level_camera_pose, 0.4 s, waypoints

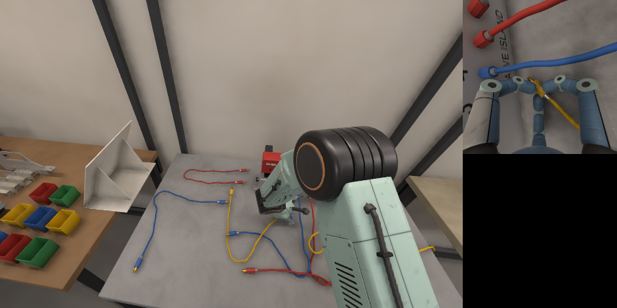R 241 698 446, 50 78 38, -63 62 -47, 14, tips 0 -15 130, 14 5 131, -15 6 131. Base. Camera 1565, 0 66 75, 100 0 0
R560675362550578538437562453014t500500500i500500500m500500500 B500500500

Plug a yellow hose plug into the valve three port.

R560671362550578538438562453000t500503500i492499496m509498496
